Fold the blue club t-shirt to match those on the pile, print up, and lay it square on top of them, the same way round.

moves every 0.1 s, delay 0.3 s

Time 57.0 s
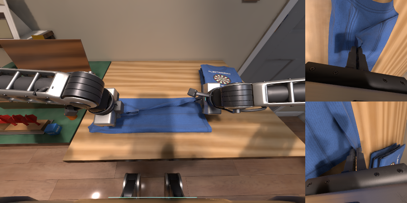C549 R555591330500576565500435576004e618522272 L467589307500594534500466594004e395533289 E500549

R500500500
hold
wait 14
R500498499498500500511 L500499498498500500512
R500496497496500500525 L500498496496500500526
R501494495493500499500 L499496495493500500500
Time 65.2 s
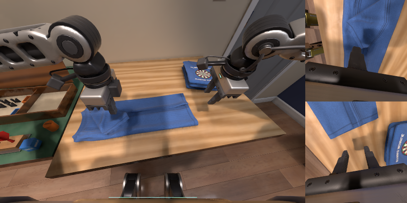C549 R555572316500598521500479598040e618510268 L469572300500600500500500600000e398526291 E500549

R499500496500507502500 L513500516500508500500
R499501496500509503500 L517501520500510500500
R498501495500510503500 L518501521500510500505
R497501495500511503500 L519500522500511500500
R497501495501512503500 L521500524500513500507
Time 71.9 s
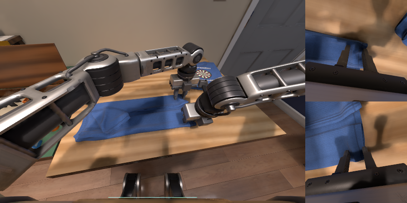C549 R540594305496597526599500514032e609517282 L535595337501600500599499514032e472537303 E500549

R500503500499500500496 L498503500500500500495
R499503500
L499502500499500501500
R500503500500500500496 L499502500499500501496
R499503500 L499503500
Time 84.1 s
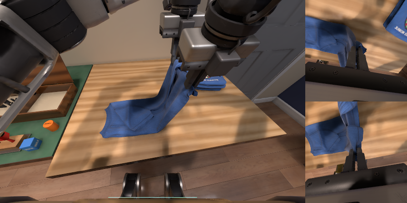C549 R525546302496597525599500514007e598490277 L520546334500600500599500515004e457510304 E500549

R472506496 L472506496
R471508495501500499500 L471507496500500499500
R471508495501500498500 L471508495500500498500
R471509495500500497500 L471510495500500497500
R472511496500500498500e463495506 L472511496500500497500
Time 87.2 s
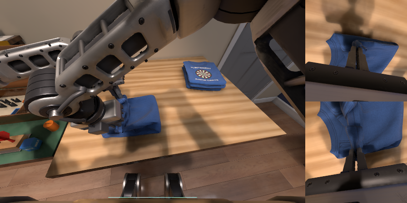C549 R470583294513595528597482514007e526497291 L466583326518598503597482514004e394535288 E500549

R497505500e499513504 L497505500
Re500508503
hold
hold
hold
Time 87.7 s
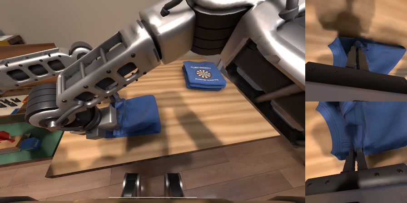C549 R468588293516595528597479514007e523508294 L463589326520598503597480514004e391537285 E500549

hold
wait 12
R498499499500500503513 L498499500500500502516
R495498499499500506529 L495498499499500505532
R493497499499500507500 L493496499499500507500
R493496499499500507508 L493495499499500507508
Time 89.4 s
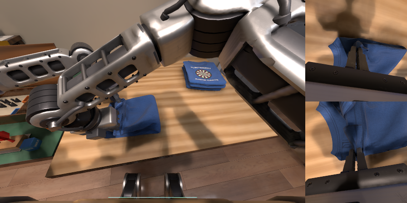C549 R467588293515595528597481514020e524509295 L463589326519598503597481514006e392537285 E500549

R493493499499500507500 L493494499499500507500
R495490500499500507500 L495491499499500507500
R497486500499500507500 L498486499499500507500
R500482500499500506500 L500481500499500507500
R504477500499500504500 L504477501499500504500
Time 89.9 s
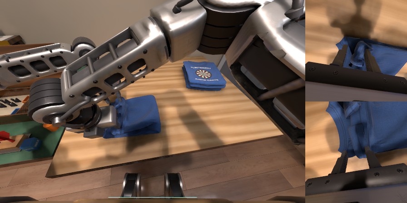C549 R464585293502596527599494514044e528507297 L459586325506600501599494514044e394534287 E500549

R509475501 L508475501
R516478503 L515478502
R522483504 L522483504
R526490504 L527490505
R527495504 L528494504
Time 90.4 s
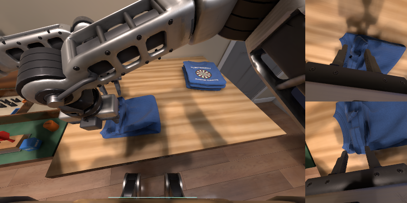C549 R467573293496597526599500514044e537502298 L463574326500600500599500514044e399529292 E500549

R524498504 L524498503
R519499503 L518500503
R510500502 L510501502
hold
hold
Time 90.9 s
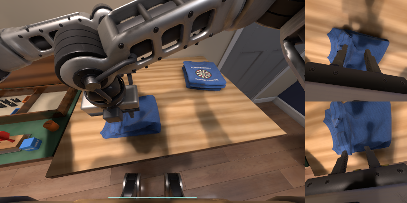C549 R480570295496597526599501514044e550499299 L475571327500600500599500514044e410528299 E500549

hold
R501510499500500502486 L501509498500500502486
R502521498499500504468 L502519497499500504468
R502527499499500504500 L502526499499500505500
R501528500499500504485 L501528500500500504489
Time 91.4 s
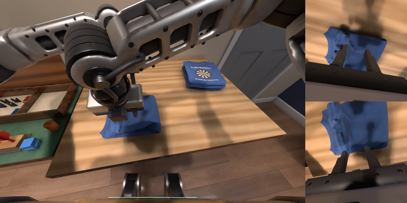C549 R481571295496597526599501514044e551499299 L476571328500600500599500514044e411528299 E500549

R500526499500500504500 L500527500500500503500e505508502
R499523499500500503500 L499523500500500503500
R497518499 L497517499
R495512499 L495512499
R491507498 L491507499
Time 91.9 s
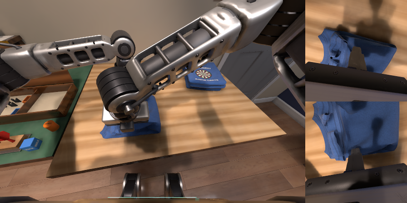C549 R481585295489596525599508514000e552507302 L477585327492600499599508514000e414533301 E500549

R488503498e487500498 L488504498
R486501498 L485501498
R485500498 L485500498
R485500498500500501500 L485499498499500501500
R485500498499500502500 L485500497499500502500
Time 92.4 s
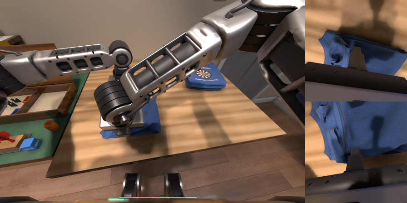C549 R477589294488596525599508514000e548510303 L472590326491600499599509514000e411535300 E500549

R485500498499500503500 L485500497500500502500
R485500497500500503500 L485500498500500503500
R485500497500500503500 L485500498499500504500
R485500498499500504500 L485500498499500504500
R486500498499500505500 L486500498499500504500
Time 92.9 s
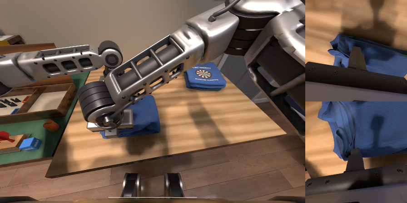C549 R469589293485596524598511514000e541511302 L464590325489599499598511514000e405535296 E500549

R486500498499500505500 L486501497499500505500
R485501497500500505500 L485501497499500505500
R486501497500500504500 L486501498499500504500e494495496
R491501499500500503500 L491501499500500503500
hold
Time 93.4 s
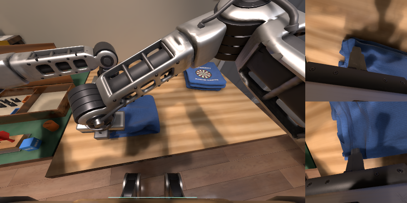C549 R460590292477595523597520514000e537514302 L455590324480598497597520514000e402534294 E500549

hold
hold
R499492500 L499492500
R499484500500500500510 L499484500500500500510
R501479500500500500508 L501479500500500500508
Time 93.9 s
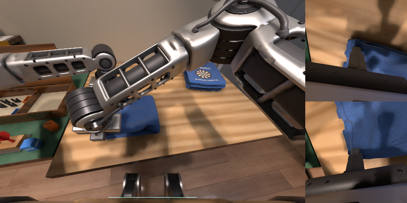C549 R458590291474594523596523514000e536515302 L453591324478597497596523514000e401533293 E500549

R505478501500500500509 L505478500500500500508
R513478502 L512477502e511481507
R520479503499500500517 L520478503500500500510e516479510
R526485504 L525484504e521482512
R528492504500500500522 L528492505499500500509e525484513
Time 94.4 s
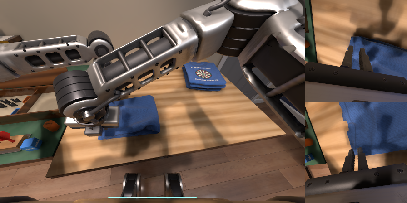C549 R459581292474594523596523514010e538511301 L455581324478597497596522514017e401530294 E500549

R531497505 L532497505e529487514
R534498506500500501509 L535498505500500501510
R537499506 L537498506
R537499506500500500505e540498496 L537499506500500501504
R536500506500500500500e539498493 L536500506
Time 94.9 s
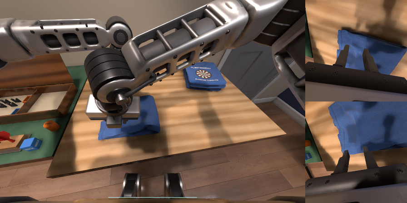C549 R476575294473594523596524514045e558507302 L471575326477597497596523514046e417520302 E500549

R534500505 L534500505
R532502505499500501500 L532501505500500500500
R529503505 L529503505
R526504504 L527504504500500501500
R524504503500500500500 L524504504e526500501
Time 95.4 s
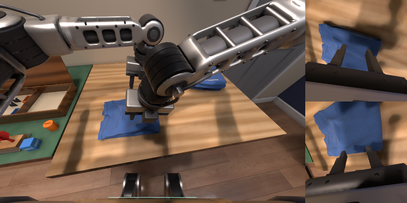C549 R493574296473593523596525514050e575506299 L489574329476597496596525514050e432520306 E500549

R521504503 L520504503e521499500
R517504503 L517504503
R509502502 L510503502
R503501501
R500500500
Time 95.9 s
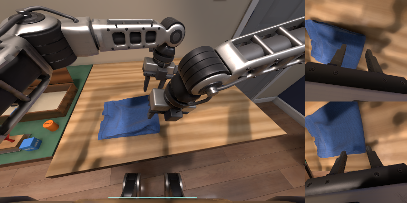C549 R507577298472593522596526514050e593510293 L503577331475597496596526514050e449521307 E500549

hold
hold
R499502500 L499502500
R498505500501500499500 L499505500500500499500
R498508500501500498500 L498508500501500498500
R498510500501500497500 L497510499501500497500
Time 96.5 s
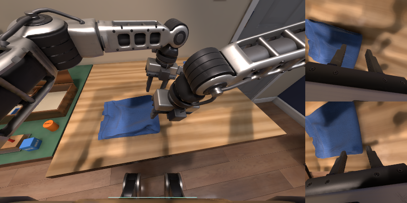C549 R508577298472593522596526514050e594511293 L504577331475597496596526514050e450521307 E500549

R497512500501501497500 L498513499500500497500
R498514500501501496497e486502508 L498515500500500496497
R499516500501500496500e487502507 L499517500501500496497
R499516500e490504505 L499517500501500497500
R500516500501500499500 L500517500
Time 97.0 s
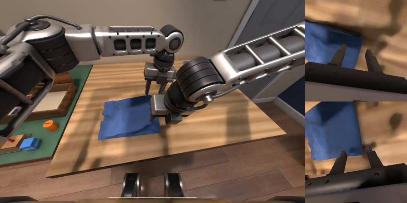C549 R507582298476594524597521514048e588512296 L503583331479598497597521514050e446525308 E500549

R501515500 L500515500
R500513500 L500514500
R500511500 L501512500
R500509500 L501509500
R500506500 L500506500
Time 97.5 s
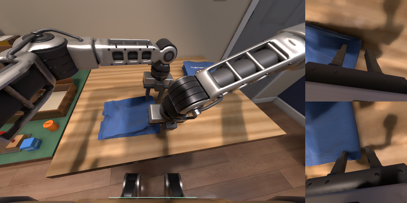C549 R507591299479595525597518514047e585516299 L502591331482598498597518514047e444530308 E500549

R500504500 L500504500
L500502500
hold
hold
hold
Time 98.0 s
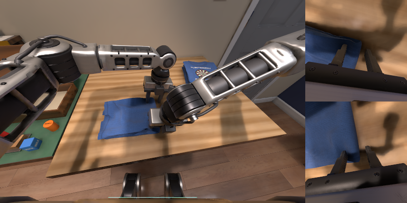C549 R507594299479595525597518514047e585518299 L502595331482598498597518514047e445531308 E500549

R499501500500500500497 L499501500500500499497
R498500500500500500493 L498501500500500499493
R498500500500500499500 L498501499500500499500
R498500500500500498496 L498500499500500498496
R498499500500500497500 L498500500500500497500
R498499500501500495496 L498500500501500495496
R497499499501500494500 L497500499501500494500
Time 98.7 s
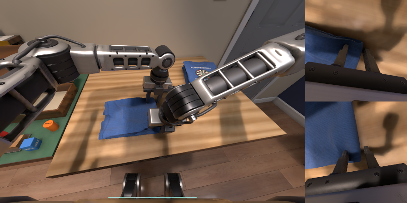C549 R506594299480595525598517514040e584518300 L502595331483599498598517514040e444531308 E500549

R497499500501500493496 L497499499501500493496
R498499500501500492500 L498500500501500492500
R498499500501500491496 L498500500501500491495
R498499500502500490500 L497499500501500490500e478500496
R498499500502500489496 L497500500502500489496
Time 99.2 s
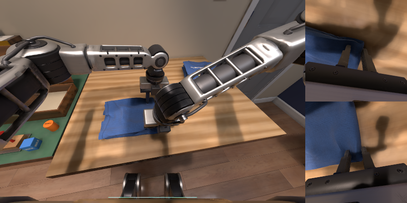C549 R505593298489596526599508514028e576516302 L500594330492600499599508514029e437532307 E500549

R498499499502500489500e471491501 L497500500502500488500
R498499500501500489497 L497500499502500489500
R498499500501500493490 L498500500501500493497
L499501500500500497490
R501500500500500500509
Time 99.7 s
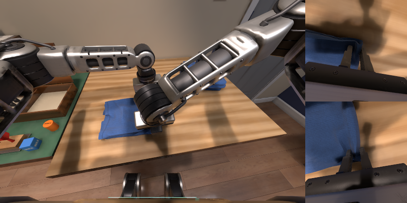C549 R504593298507595529598489514020e563512303 L499593330511599502598489515021e426533305 E500549

L500501500500501500508
hold
hold
hold
hold
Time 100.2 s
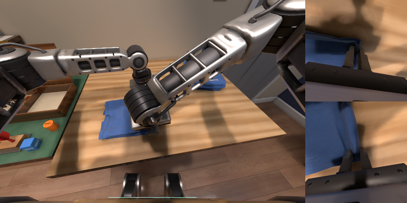C549 R503592298513595530598483514020e559511304 L499593330517598503597482514019e422534304 E500549

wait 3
R499501500500500500496 L498501500500500500496
R498501500500500500492 L497502500500500500492
R497501500 L497502499
R498501500500500500494 L498502499500500500494
R498501500500500500494 L497502500500500500494
R498501499
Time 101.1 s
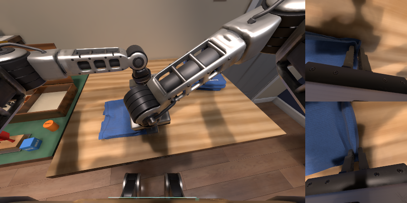C549 R503592298512595530598483514012e558511304 L499593330517598503597482514013e421534304 E500549

L498501500
hold
hold
hold
hold
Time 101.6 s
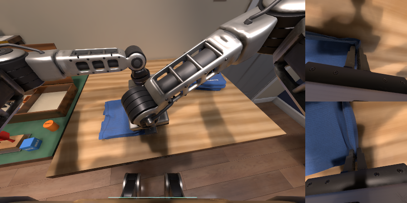C549 R502593298513595530598483514007e557511304 L498593330518598503597482514008e420534304 E500549

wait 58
R500500500
R500496500499500501500 L499496500499500502500
R499490500499500502500 L499490500
R499486501500500502500 L500485500500500502500
R499483500500500502500 L499483500500500502500
R499481500500500502500 L499481500500500503500
R499480500499500503500 L499480500499500503500
R499478500499500503500 L499478500499500503500
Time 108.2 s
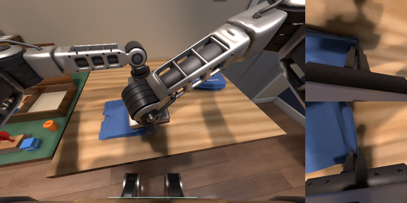C549 R502589298510595530598485514007e559509303 L497590330516599502598484514008e421532304 E500549

R499477500500500502500 L498477500500500503500
R498476500500500502500 L498475499500500502500
R497475500500500502500 L498474499499500502500
R497473500499500502500 L497474500
R496472501 L496473501500500502500e501483498
